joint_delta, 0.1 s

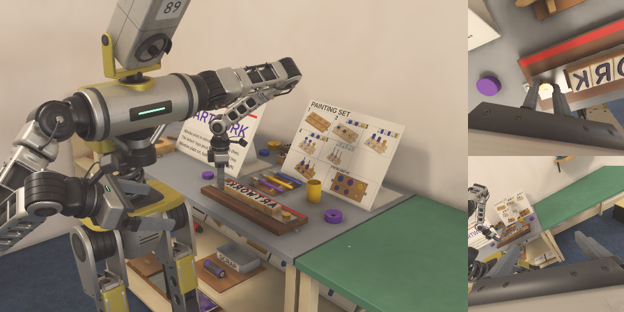R joints 22 46 0 115 -67 84 -32, 388 -172 1141, 10 92 -38, 97 -18 -18, 110. L joints -47 96 -88 122 115 51 -160, -130 409 841, 0 1 -100, 83 -56 0, 26. Torso joints 480. Base. Camera 1124 -606 1579, -70 60 -37, 65 76 0

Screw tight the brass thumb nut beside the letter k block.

L500499500502502501494475 B500500500
